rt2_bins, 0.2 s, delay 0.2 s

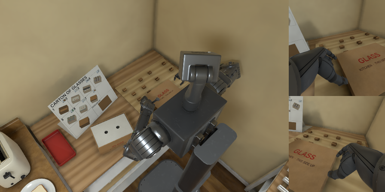R 427 -441 938, 1 58 -82, 100 -2 0, 33, tips 12 8 104, 13 71 105, 5 37 62, -9 34 55, -18 33 50. L 433 -160 938, -2 -57 -82, -100 2 0, 44, tips 13 0 105, 12 -78 105, 6 -37 62, -8 -34 56, -18 -33 50. Base. Camera -174 449 2173, 44 -40 -81, -67 -74 0

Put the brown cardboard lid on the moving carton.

0 128 128 114 128 128 128 151 128 128 128 128 128 128 128 128 128 128 128 128 128 128 128 128 129 115 128 128 130 138 128 127 128 128 130 128 128 128 128 128 128 128 128 128 128 128 128 128
